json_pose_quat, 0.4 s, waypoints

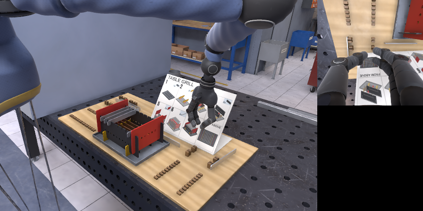R 545 -625 190, 2 8 -100, 40 91 9, 12, tips 0 -18 177, 15 16 178, -15 16 178. Base. Camera -388 -810 725, 83 34 -44, 38 -92 2
{"arm": {"position": [0.545, -0.625, 0.190], "rotation": [0.003, 0.205, 0.978, 0.043], "gripper": 0.012, "thumb": [0.000, -0.018, 0.177], "index": [0.015, 0.016, 0.178], "middle": [-0.015, 0.016, 0.178]}, "base": [0.000, 0.000, 0.000]}

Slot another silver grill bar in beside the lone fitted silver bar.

{"arm": {"position": [0.568, -0.734, 0.164], "rotation": [0.020, 0.213, 0.972, 0.096]}, "base": [0.000, 0.000, 0.001]}
